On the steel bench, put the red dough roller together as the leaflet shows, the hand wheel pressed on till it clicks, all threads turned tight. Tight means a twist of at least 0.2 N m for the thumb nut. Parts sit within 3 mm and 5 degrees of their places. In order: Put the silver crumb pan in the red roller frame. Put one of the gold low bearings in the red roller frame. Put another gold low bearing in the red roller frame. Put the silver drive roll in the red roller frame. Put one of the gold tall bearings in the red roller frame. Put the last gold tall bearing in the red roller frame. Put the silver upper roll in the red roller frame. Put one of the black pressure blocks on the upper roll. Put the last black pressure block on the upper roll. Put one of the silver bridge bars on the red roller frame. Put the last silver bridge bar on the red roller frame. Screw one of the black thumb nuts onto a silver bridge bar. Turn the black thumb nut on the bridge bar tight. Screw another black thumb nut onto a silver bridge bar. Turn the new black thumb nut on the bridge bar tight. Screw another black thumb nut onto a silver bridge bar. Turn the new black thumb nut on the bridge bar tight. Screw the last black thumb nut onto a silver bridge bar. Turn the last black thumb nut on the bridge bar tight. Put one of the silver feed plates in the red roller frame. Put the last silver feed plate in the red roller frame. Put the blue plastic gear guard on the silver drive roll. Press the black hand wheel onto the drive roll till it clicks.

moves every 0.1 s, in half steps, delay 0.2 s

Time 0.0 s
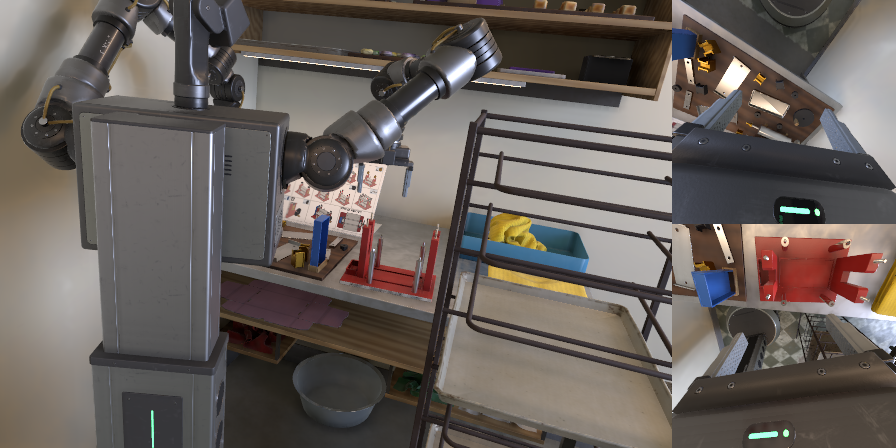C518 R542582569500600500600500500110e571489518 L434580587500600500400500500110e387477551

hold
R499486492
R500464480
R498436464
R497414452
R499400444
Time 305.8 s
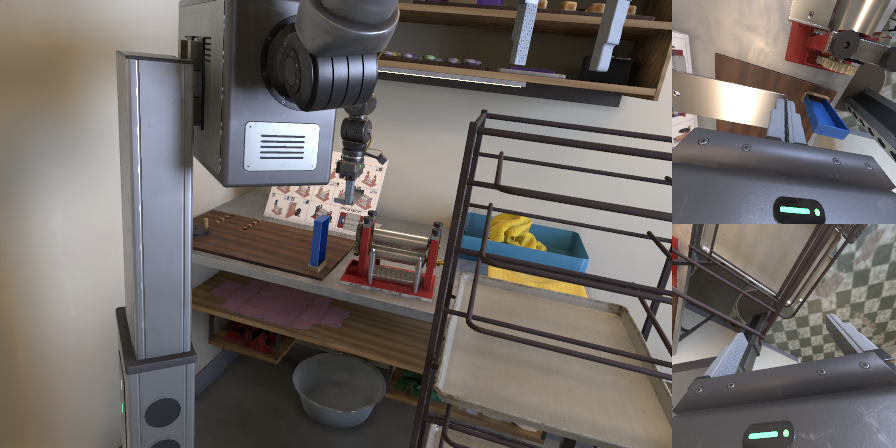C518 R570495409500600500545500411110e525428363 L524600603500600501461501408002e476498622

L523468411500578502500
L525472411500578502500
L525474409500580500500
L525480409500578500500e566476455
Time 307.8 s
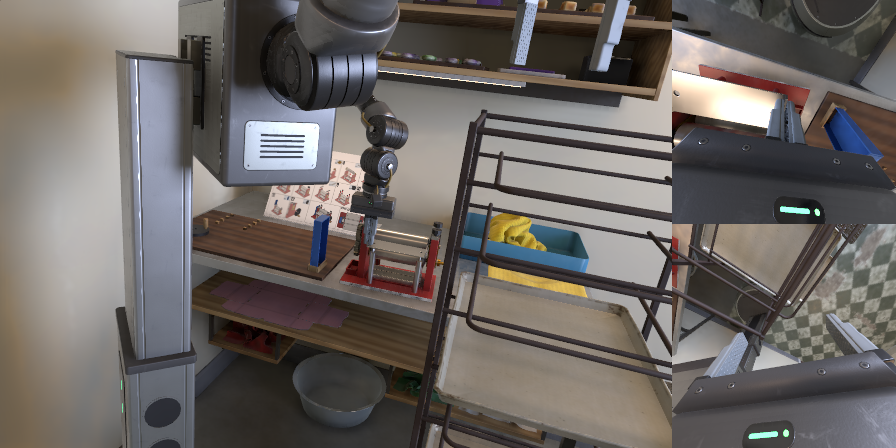C518 R570495409500600500545500411110e525428363 L537614559500600500403500526002e510509600

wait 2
L503508512498500498500
L504516524496500498500
L502518524496498498500
L504516518
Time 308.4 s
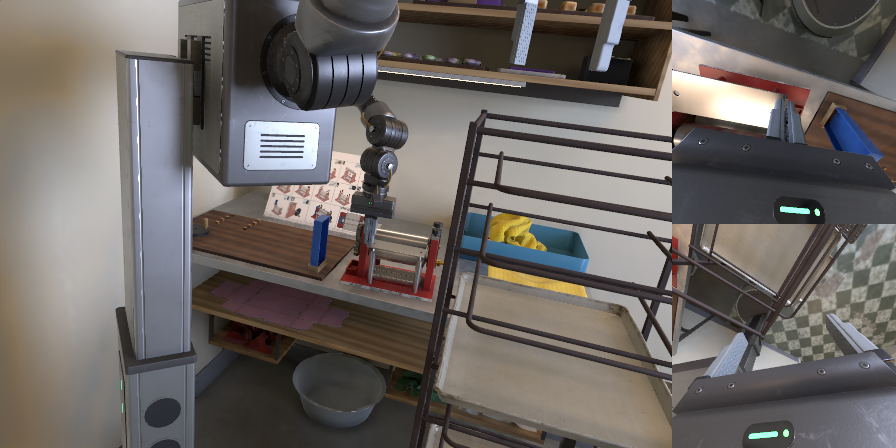C518 R570495409500600500545500411110e525428363 L537616561500600499403500526002e508510602

L503516508
L502516502
L500516498
L500516498
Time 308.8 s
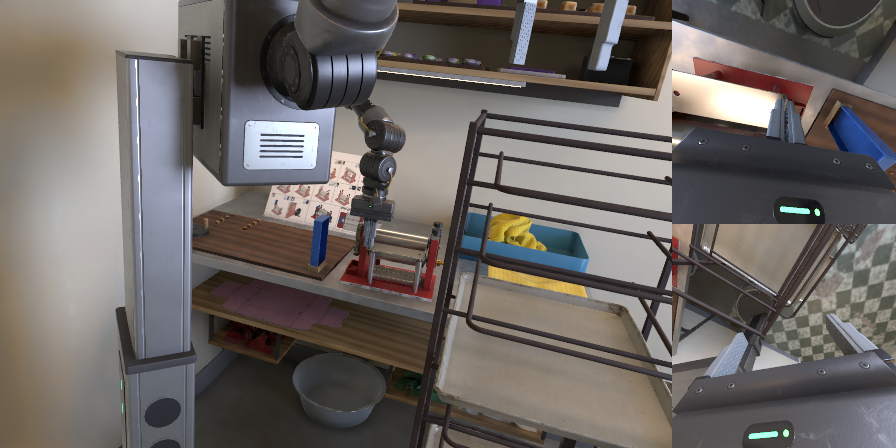C518 R570495410500600500545500411110e525428363 L537619564501600498403501525002e507512603

hold
hold
L498500498
hold
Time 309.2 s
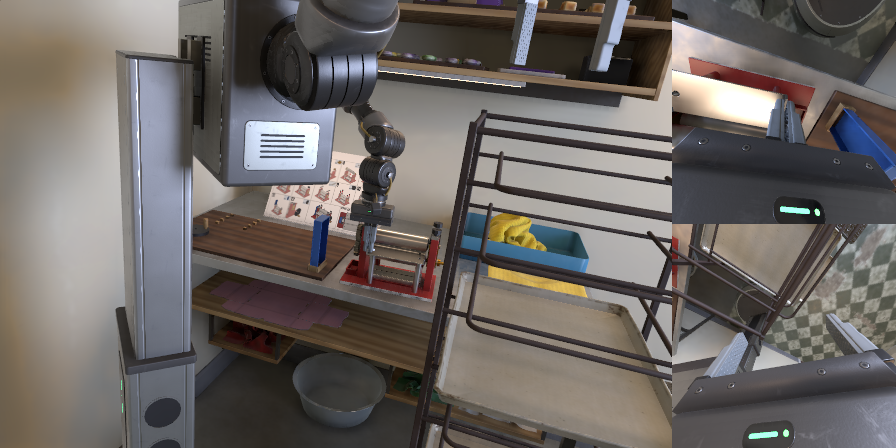C518 R570495409500600500545500411110e525428363 L538622563501600498403501525002e507514602

hold
L500500498500500500510
hold
hold
hold
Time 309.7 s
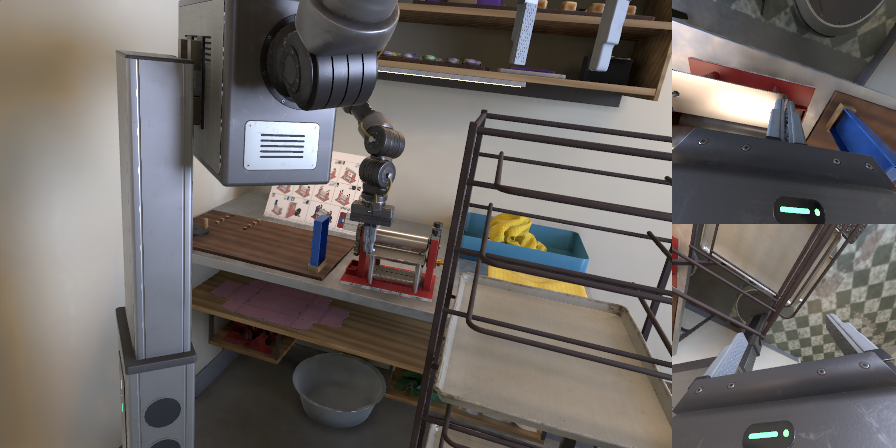C518 R570495409500600500545500411110e525428363 L538622563501600499403501525012e507514602

L498486500
L500462502
L500434502500496500500
L500418500498488500500
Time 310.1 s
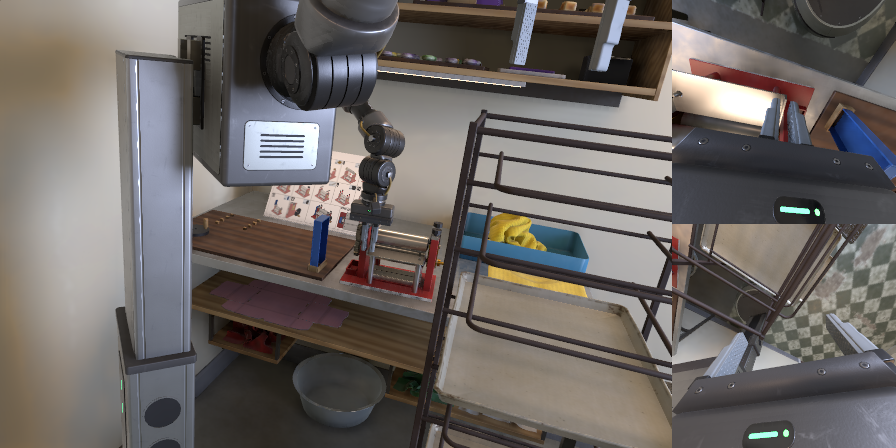C518 R570495409500600500545500411110e525428363 L537619563501600499403501525012e507512603

L498424500500468502540e493442511
L498444500500444502540
L498462502500428502540
L496470504498422502540
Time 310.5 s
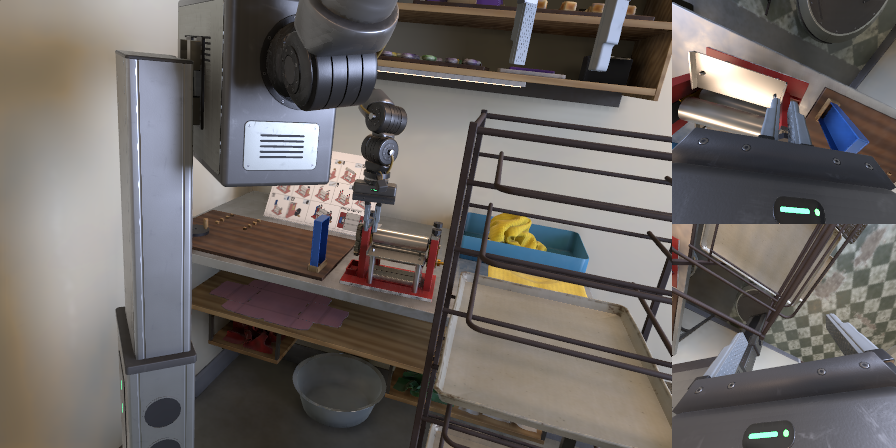C518 R570495409500600500545500411110e525428363 L537604563501600499400501498026e506502605

L494470505498422502540
L491472507500422502532
L489472507500422502500
L487474507500422502500e487486509
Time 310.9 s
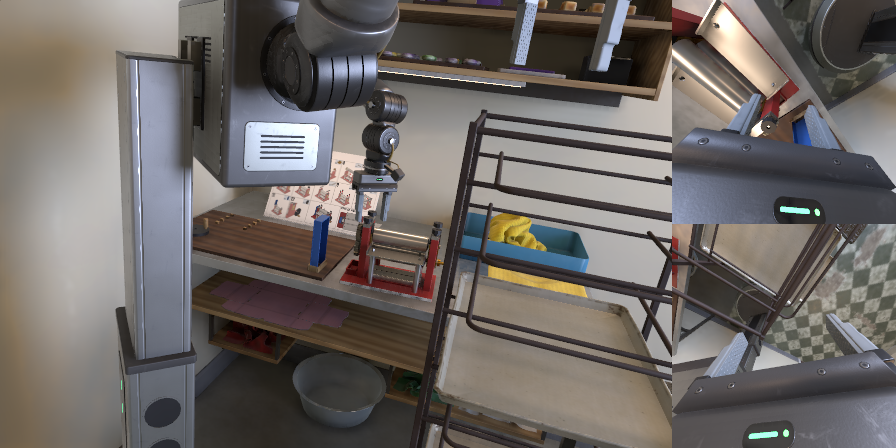C518 R570495409500600500545500411110e525428363 L536598564501600498412500453077e503500607

L483478512500420502500e485486510
L479482514500420502500
L477486516500420500500
L475490516500422500500
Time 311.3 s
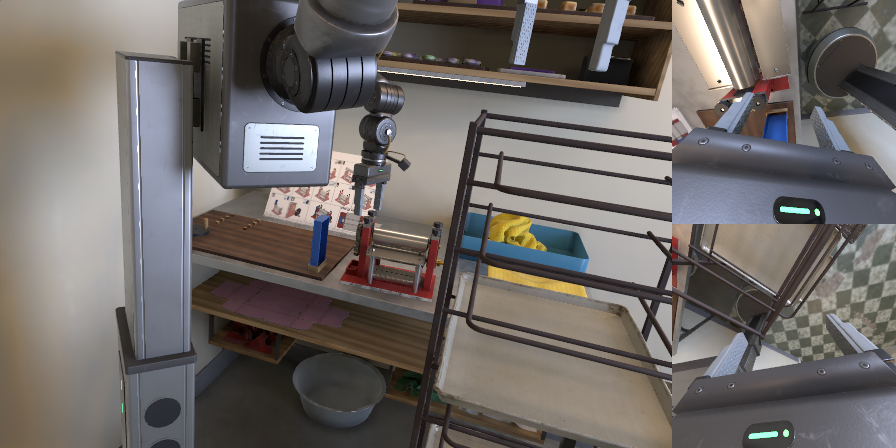C518 R570495409500600500545500411110e524429364 L532594567500600499456499410080e499497610

L475496516500422502500
L476498518500422502500
L476502518500422502500
L475502516500422500500e474504517
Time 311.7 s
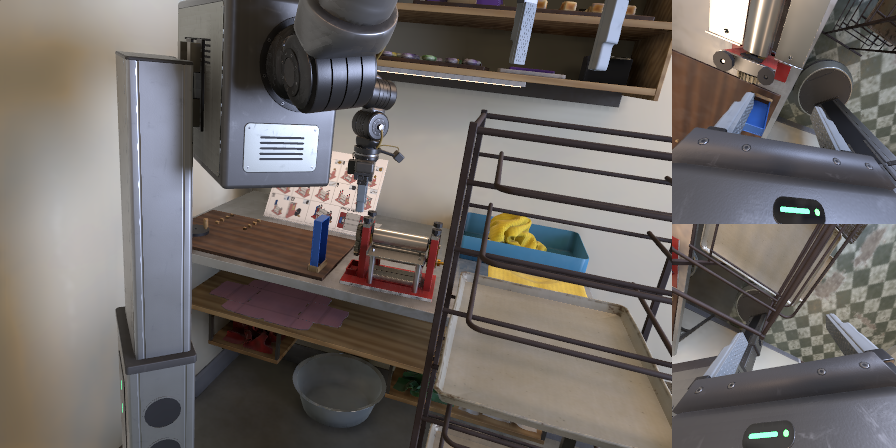C518 R570495409500600500545500411110e524429364 L528593570500600499501499400080e494498613

L474506517500420500500e475504514
L475506516500420500500e475506514
L475508516500420502500e475508516
L475508516500422502500e475510514
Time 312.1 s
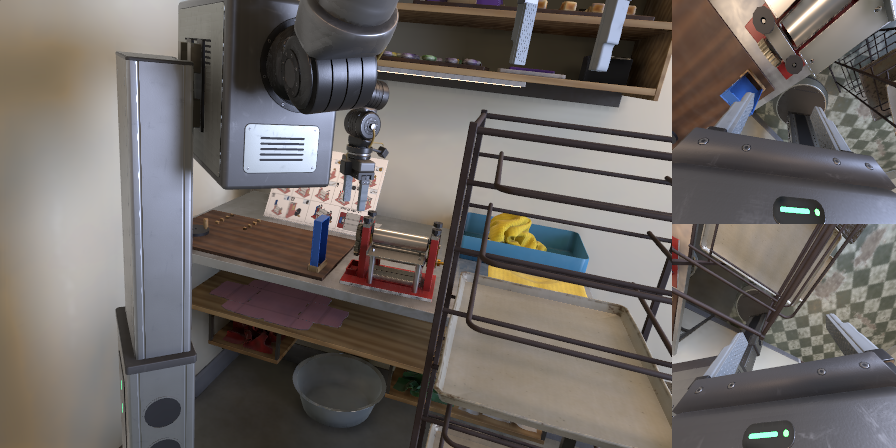C518 R570495409500600500545500411110e524429364 L523593573500600499553499415080e489499617

L475510516500422502500e474510517
L475512516500422500500e471510515
L477512516500422500500
L475512516500422500500
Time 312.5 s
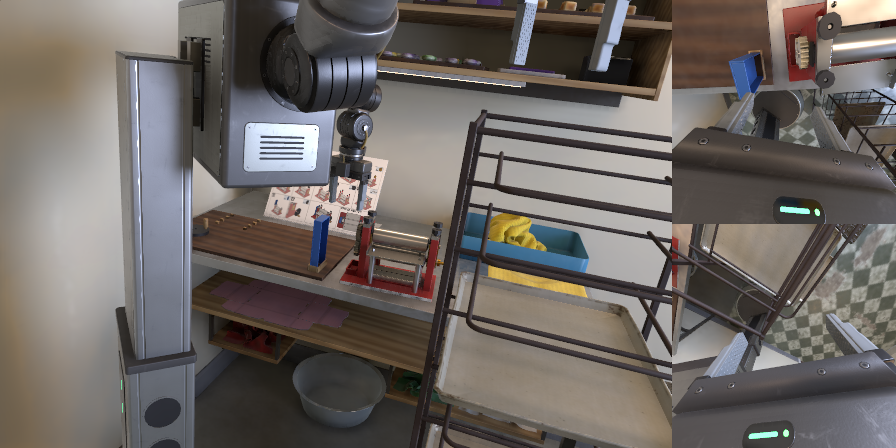C518 R570495409500600500545500411110e525428363 L518596577500600499592500461080e484501619

L477512516500422500500
L477512516500422500500
L477512516500422502500
L477512516500422502500e479504508
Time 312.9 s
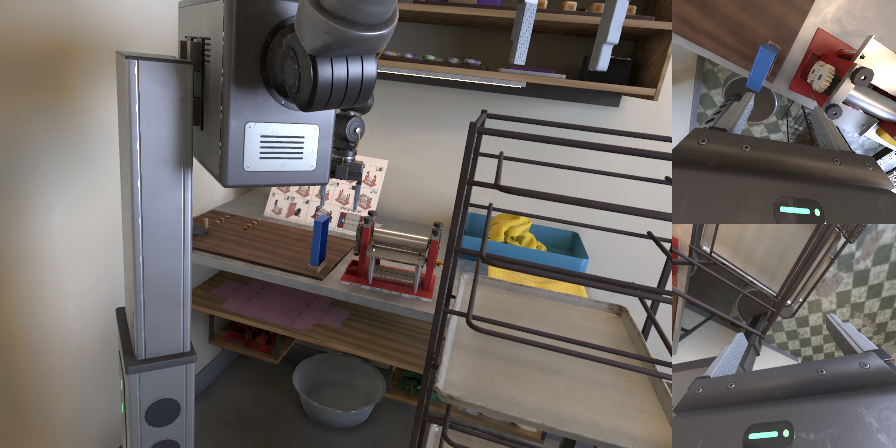C518 R570495409500600500545500411110e525429363 L513598580500600499599500514080e478504622

L477514516500422500500
L477514514500422500500
L475514514500422500500
L477512516500424500500
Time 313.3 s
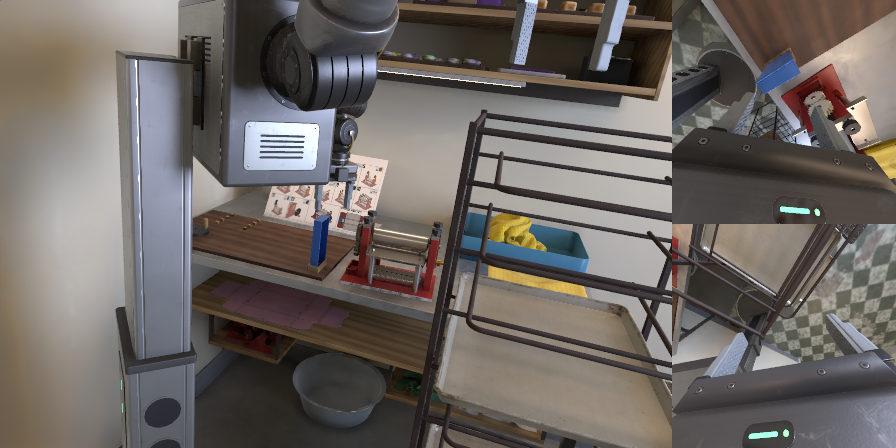C518 R570495409500600500545500411110e525428363 L509601583500600500582500557080e473506624

L479512514500432500500
L483510512500442500500
L489506509500458500500
L493502507500472500500
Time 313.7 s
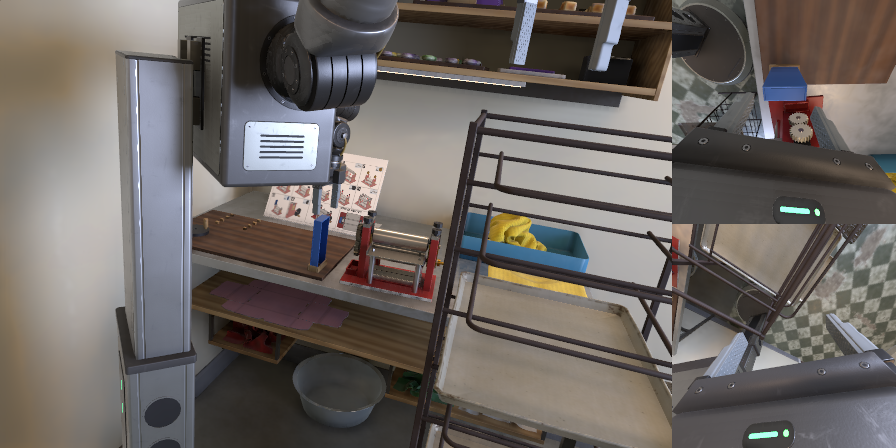C518 R570495409500600500545500411110e525428363 L505603585500600500546500589080e467509625

L494500503500484500500
L496500500500492500500
hold
hold
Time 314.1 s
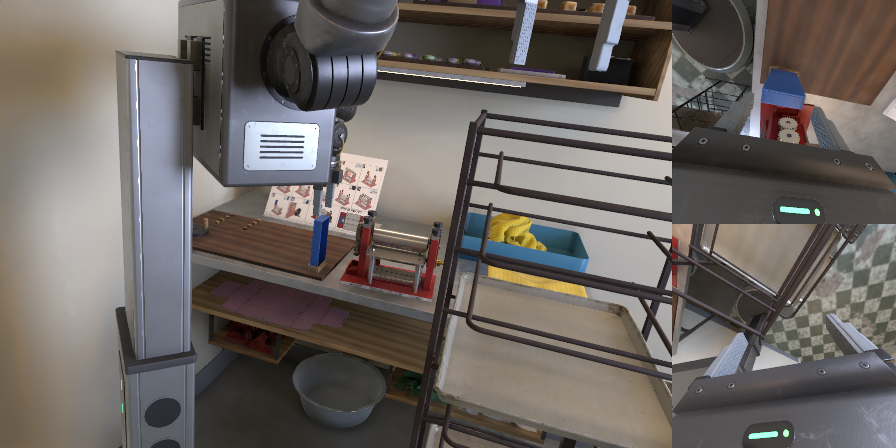C518 R570495409500600500545500411110e525428363 L504603586500600500533500594080e466509626

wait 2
L500518500e508502497
L498538498e510516495
L498550498
L500556500
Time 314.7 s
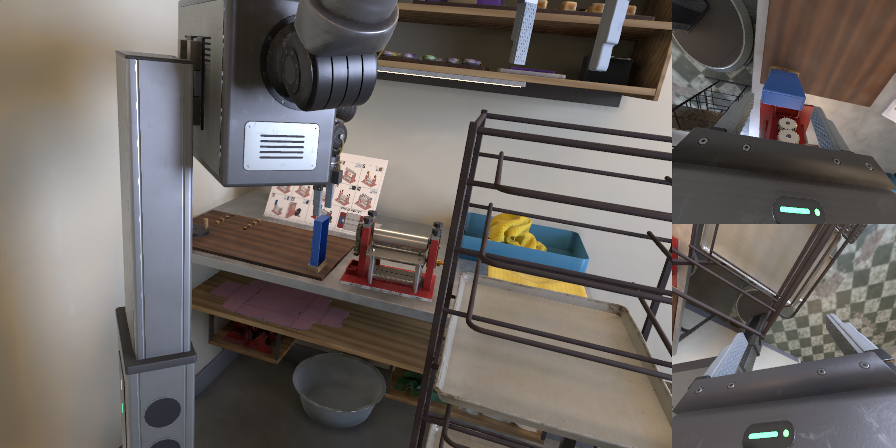C518 R570495409500600500545500411110e525428363 L504607586500600500533500594080e467510625

L500558500
L500556500
L500544500
L500532500
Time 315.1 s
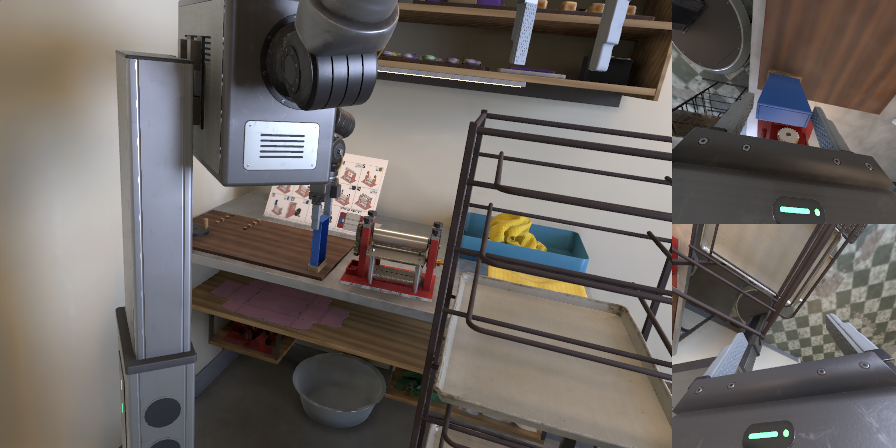C518 R570495409500600500545500411110e525428363 L504617586500600500533500594080e468517624

L500518500
hold
hold
L500498498500500500460
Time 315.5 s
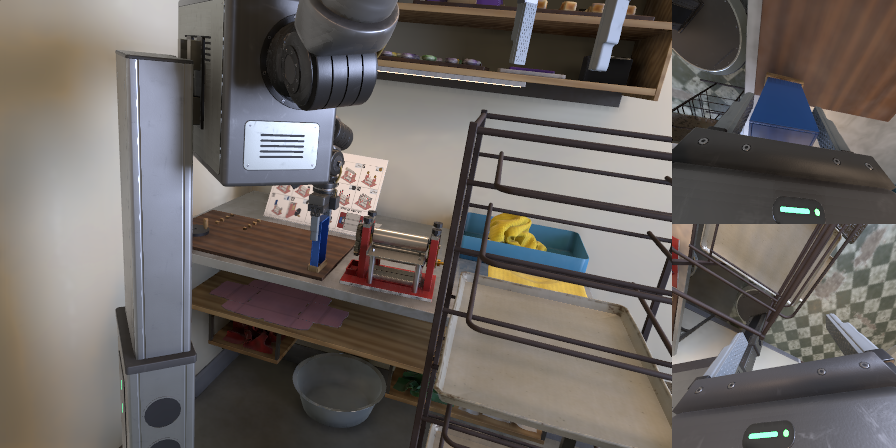C518 R570495409500600500545500411110e525428363 L504623586500600500533500594080e468520624

L500500498500500500460
L500500500500500500460
L500500500500500500490
L500500500500500500490
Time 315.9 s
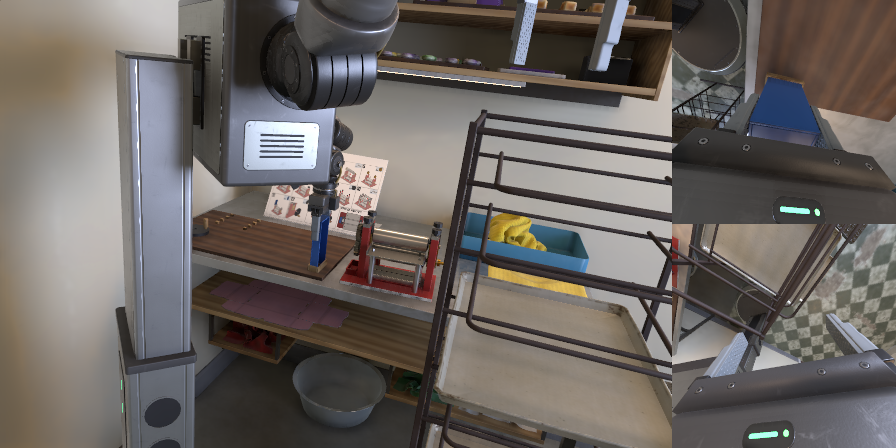C518 R570495409500600500545500411110e525428363 L504622586500600500533500594066e468520624

L500500500500500500490
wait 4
L500478500
L502452500
L516426500500498500500
L530414499500496500500e522442500
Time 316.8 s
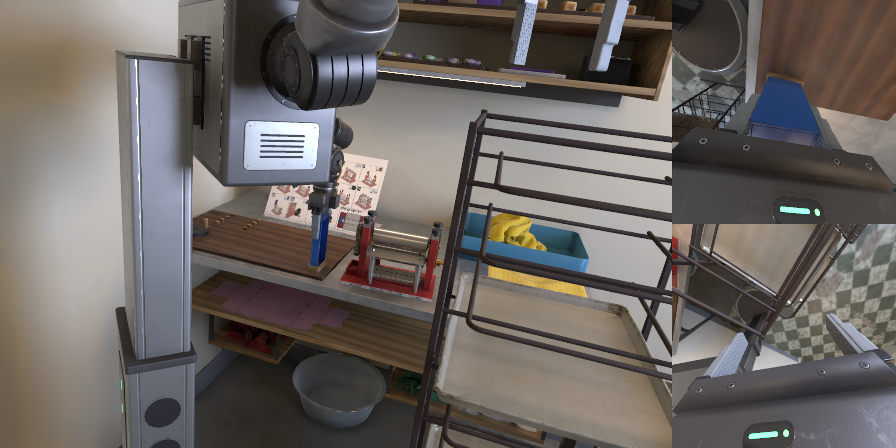C518 R570495410500600500545500411110e525428363 L504618586500600500533500594066e467518624

L548406497500494502500
L560404498500494502500
Re498500500 L568410497500494500500e549424485
L570420499500494500500e550426479
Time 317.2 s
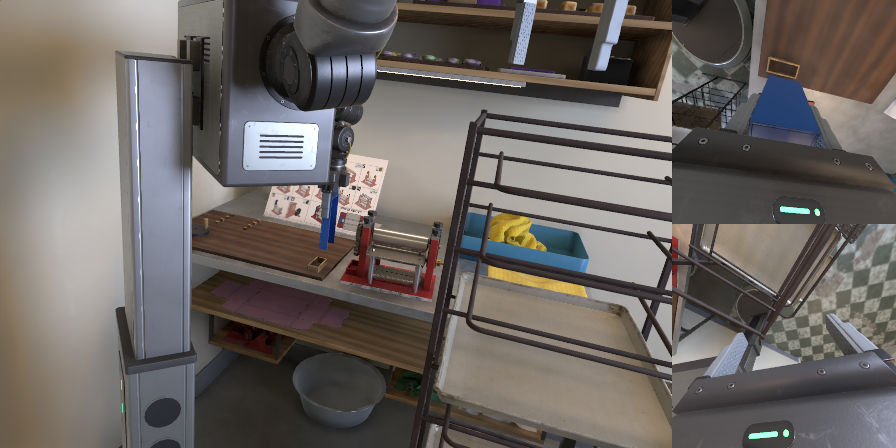C518 R570495409500600500545500411110e525428363 L514598586500600500529500596066e473506624

L568438499e548446477
L564464500500496500500e542474480
L546512499e535508485
L528554499500498500500e531532487
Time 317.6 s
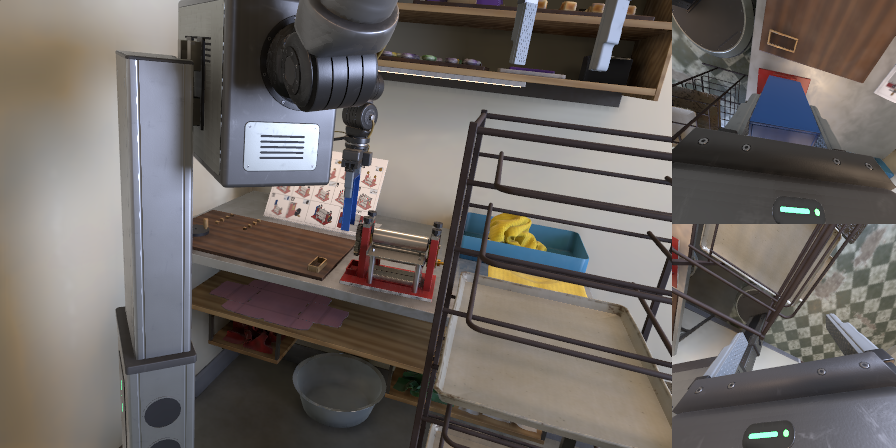C518 R570495409500600500545500411110e525428363 L527588586500600500527500596066e482495620

L512582501500498500500
L504586502
L498580500
L498564500500500498500e498556498
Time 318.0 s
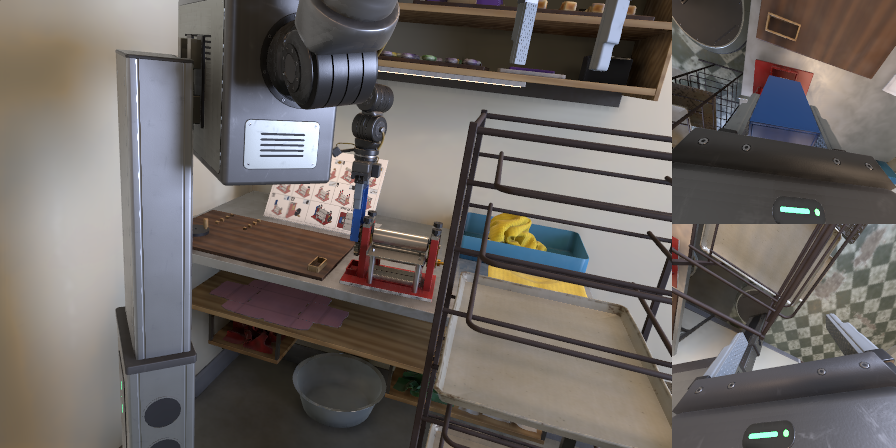C518 R570495409500600500545500411110e525428363 L530603586499600499525501597066e487503618

L500548500498500496500e490540503
L500536502495500494500
L500526502491500493500
L498518504491500493500
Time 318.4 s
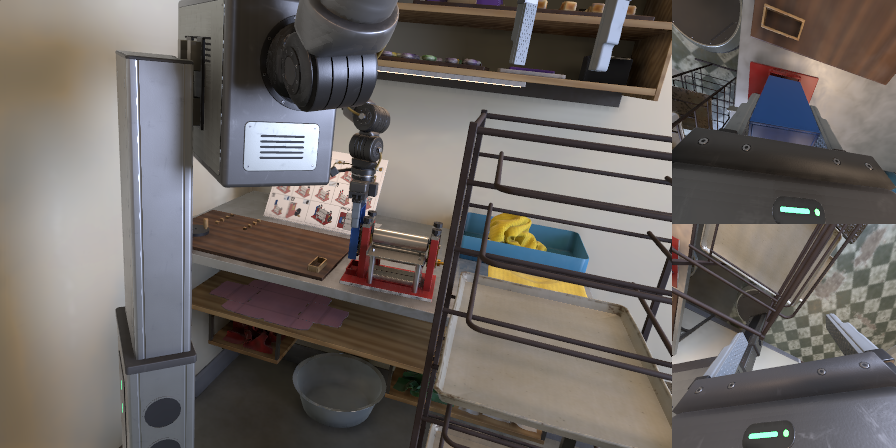C518 R570495409500600500545500411110e524428364 L530612586502600497526502597066e486512618

L498510504
hold
hold
hold
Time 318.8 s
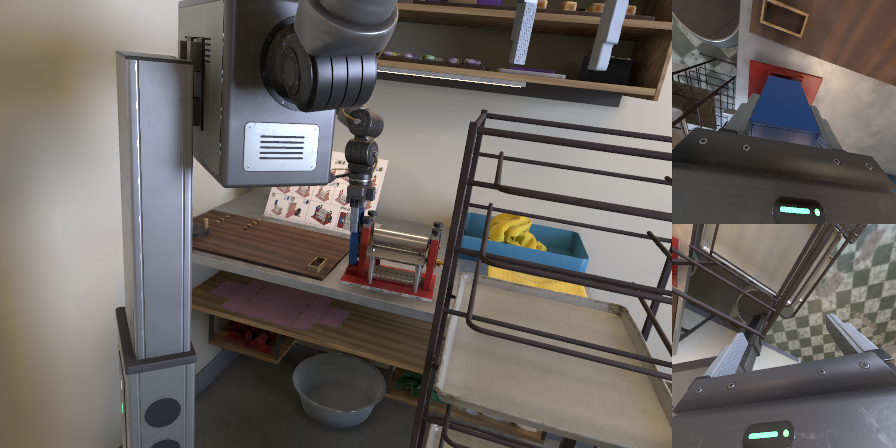C518 R570495410500600500545500411110e524428364 L530614587505600494526504597066e483514619

hold
hold
hold
hold
L502508500
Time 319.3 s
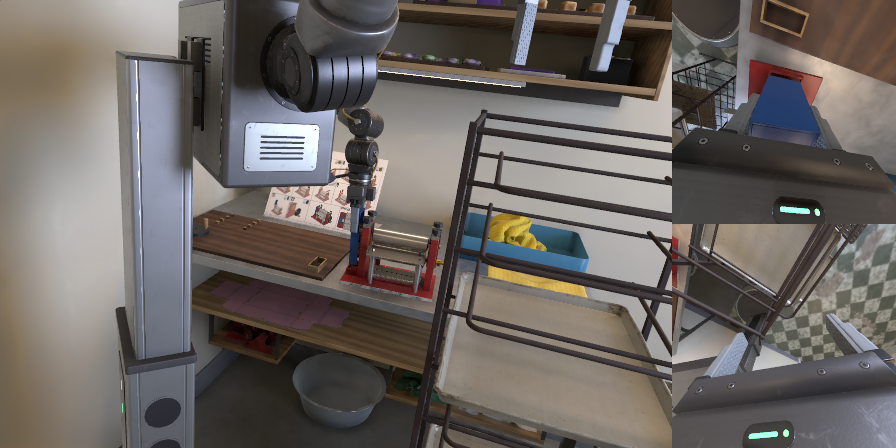C518 R570495409500600500545500411110e525428364 L530614587505600494526504597066e483514619

L504518500
L502518500
L502510500
L500504500
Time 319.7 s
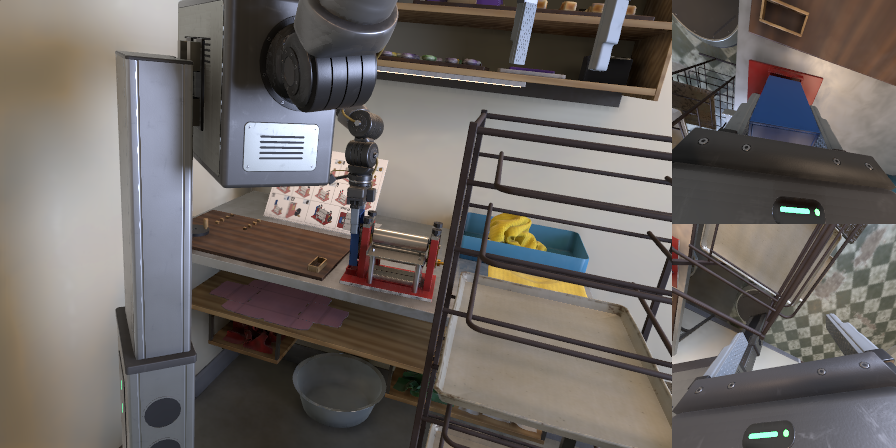C518 R570495409500600500545500411110e525428364 L530617587504600494526504597066e483516619

hold
L496500502
L495502507502500502500
L498502504504500504500
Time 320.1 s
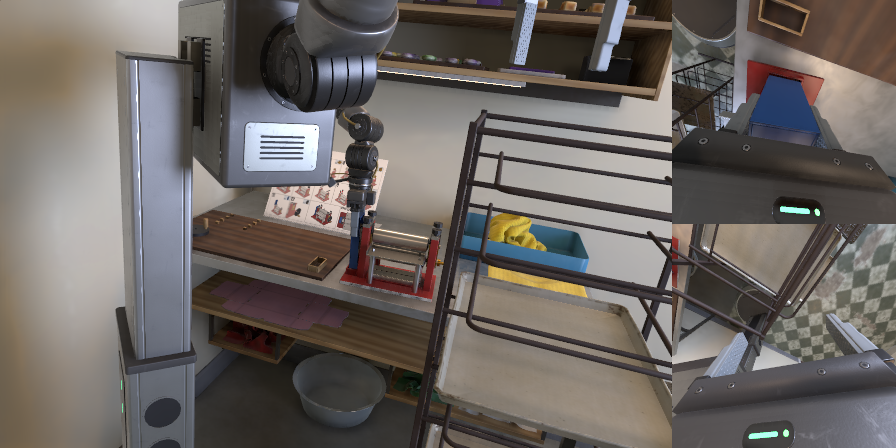C518 R570495409500600500545500411110e525428364 L530617587505600494526504597066e483516619

L502504498507500505500
L506506495509498505500
L506506495509498505500
L504504498
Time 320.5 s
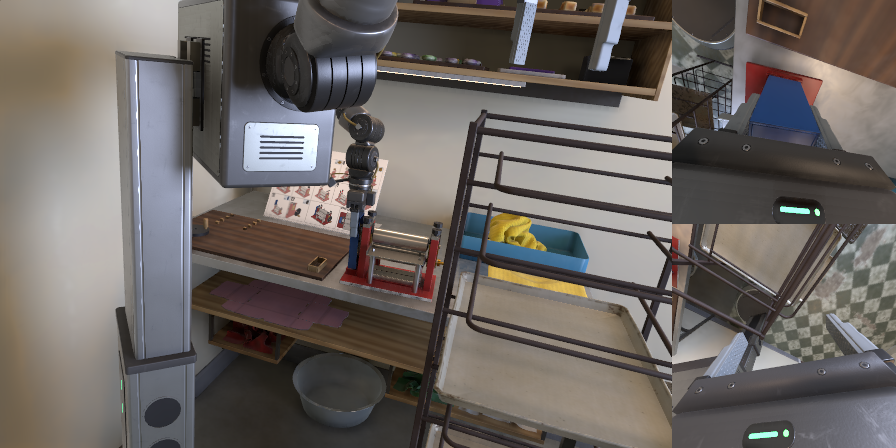C518 R570495409500600500545500411110e524428364 L530618587502600497526502597066e486516617

L502502500502500502500
hold
hold
hold
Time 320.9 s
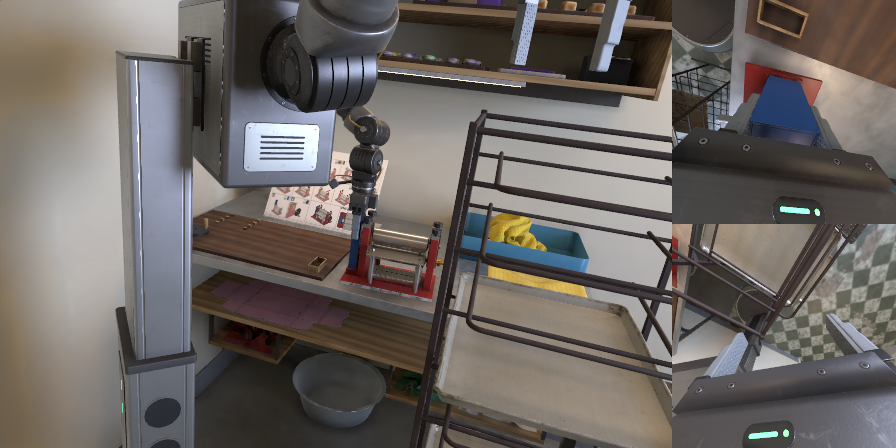C518 R570495409500600500545500411110e525428364 L531619586500600499525501597066e489517616

L502508498
L502514498
L502516498
L500514498
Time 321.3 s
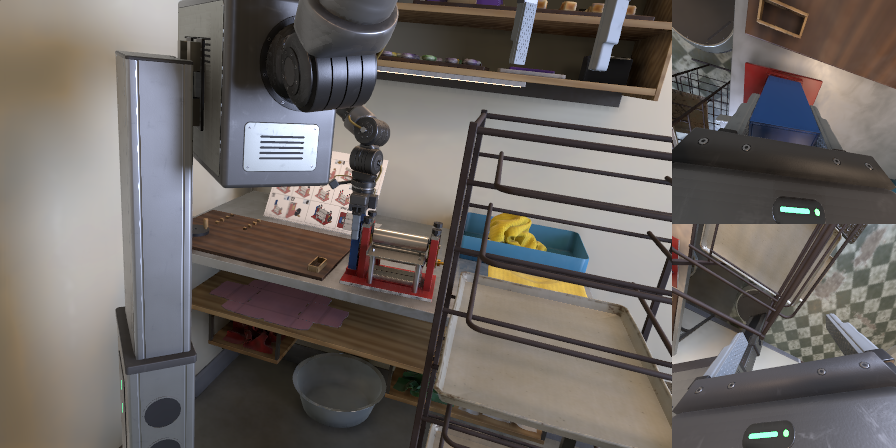C518 R570495409500600500545500411110e525428364 L531620586500600500525500597066e489518615

hold
L500504500
hold
hold
